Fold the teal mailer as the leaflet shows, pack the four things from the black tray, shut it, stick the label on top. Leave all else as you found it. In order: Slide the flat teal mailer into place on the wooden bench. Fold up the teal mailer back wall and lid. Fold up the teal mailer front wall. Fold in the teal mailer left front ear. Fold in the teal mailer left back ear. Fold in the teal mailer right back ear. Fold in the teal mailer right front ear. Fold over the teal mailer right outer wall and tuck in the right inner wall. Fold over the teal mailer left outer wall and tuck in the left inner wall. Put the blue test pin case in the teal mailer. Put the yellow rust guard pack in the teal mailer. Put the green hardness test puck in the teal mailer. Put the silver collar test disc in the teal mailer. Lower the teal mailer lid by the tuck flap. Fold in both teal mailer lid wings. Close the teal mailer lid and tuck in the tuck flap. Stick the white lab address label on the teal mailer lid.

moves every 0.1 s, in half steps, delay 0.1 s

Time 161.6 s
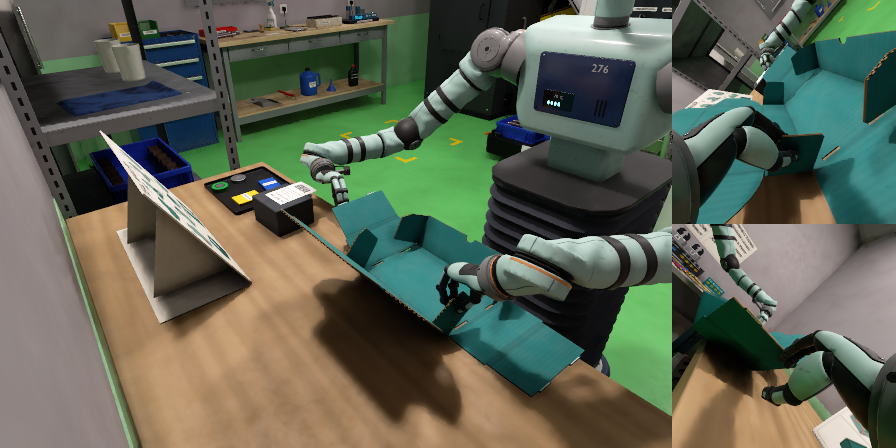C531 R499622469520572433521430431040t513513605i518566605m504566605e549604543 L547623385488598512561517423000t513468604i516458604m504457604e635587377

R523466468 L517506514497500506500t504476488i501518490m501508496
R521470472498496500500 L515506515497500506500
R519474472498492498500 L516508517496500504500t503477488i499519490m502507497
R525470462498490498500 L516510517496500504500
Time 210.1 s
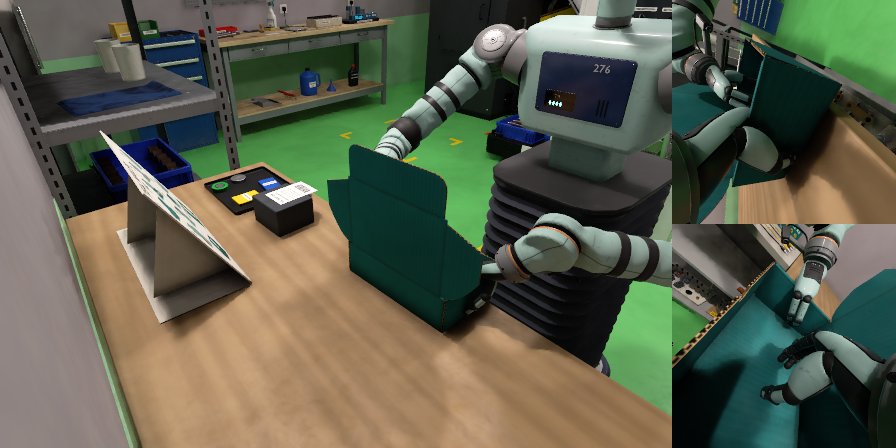C531 R532630425500600499543499410046t515510605i518569606m503567605e540595513 L554635395467590473568503426004t511468602i517453603m504451603e654603383

R486390547491498495500t498487500i500512500m500515500 L498508500
R474408565491500495500 L500506502500500502500i495514493
R464434584491502495500 L498504504500500500500
R453458601491504495500 L491502507
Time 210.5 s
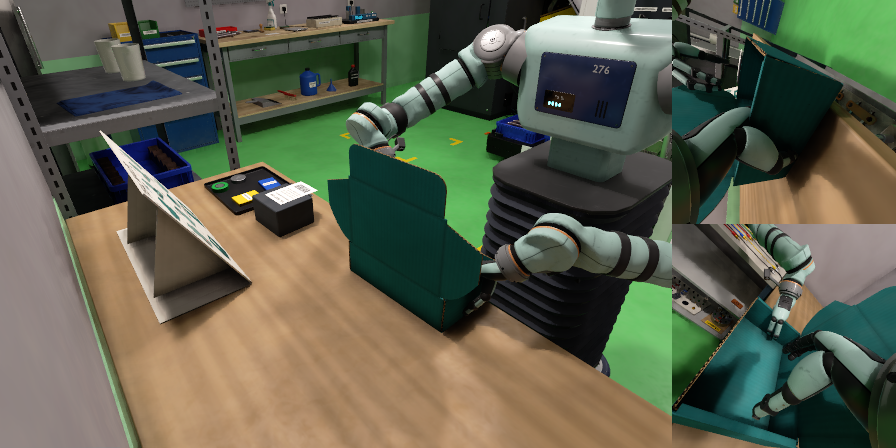C531 R528609436503600492543492410078t513494605i518585606m503584606e534587524 L554635395466590473568503427004t511468603i517453604m503451603e655603383

R455476603494514497500 L477500512i502516493
R466488590498528498500e516498587 L466500519500498502500
R479496572504544500500e521500578 L460498526
R491504559508558501500e523496572 L458498526
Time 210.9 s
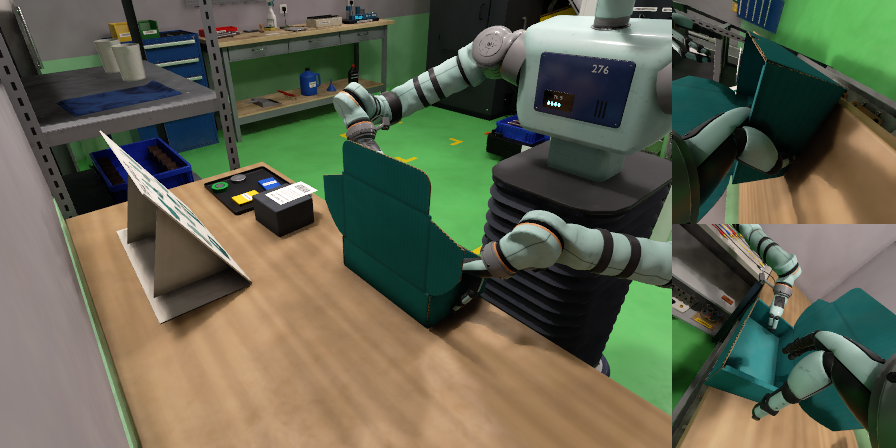C531 R519605456503599488527488405078t513494605i518584606m503585605e534585545 L548635398467590473568503427004t510468602i514453603m503451604e650603384

R498506548508566503500e522492562 L456500524498498502500t507474487i503517492
R500506546509566505500e521492552 L458500524
R498508546511566505500e516492541 L458498524500498502500
R498508544511568505500e511492529 L456498524
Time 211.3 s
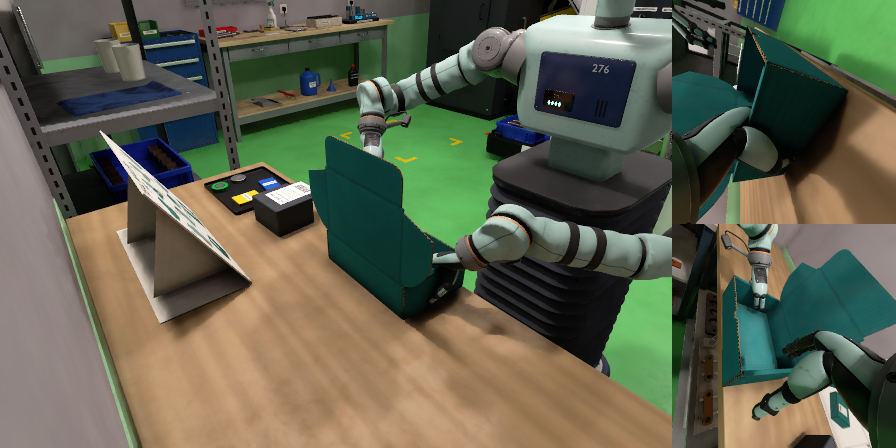C531 R518606468495600495478494403078t513494605i518584606m503585605e539583560 L538635404467590472569503428004t510468603i516453604m503451604e640602389

R500508544508568503500e508494519 L456500524500498500500t506474487i501515493
R500508544508568503500e503496510 L456500524500496500500
R498508544511568505500e498500498 L458500526
R498506544511566505500 L458498526i502516492
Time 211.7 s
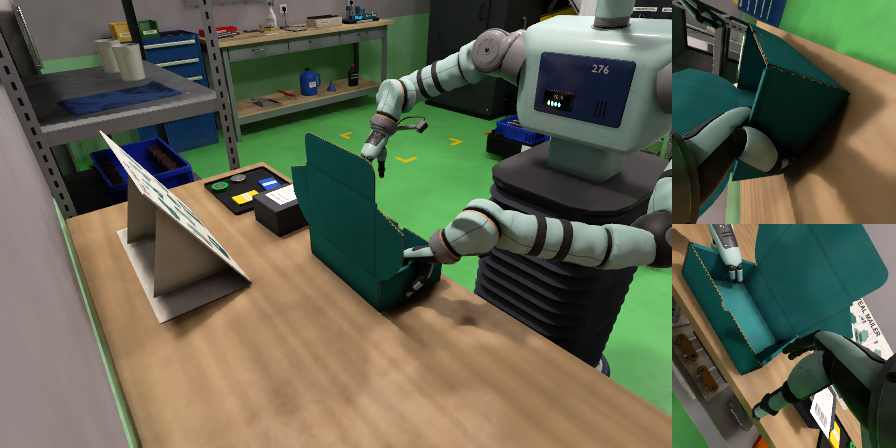C531 R517609478492600505432499427078t513494605i518584606m503585605e541582565 L527635409468590472570503429004t509469603i514453603m503451604e630600394

R499504532508552503500 L458498524e455474518
R499500514504524502500 L456500522500498502500e455468516
L458500522500496502500i498512494
L458500524t506473486i498511495
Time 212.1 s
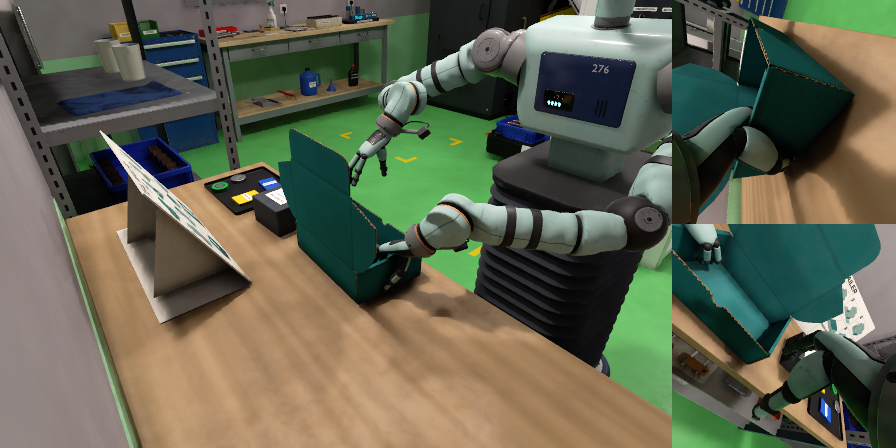C531 R516609484493599511413499450078t513494605i518584606m503585605e541582564 L517635415467590472571504430004t510469603i519454603m503450604e620595399

L468500519500498500500
L487500509i499514494m500508497
Li498512494
hold
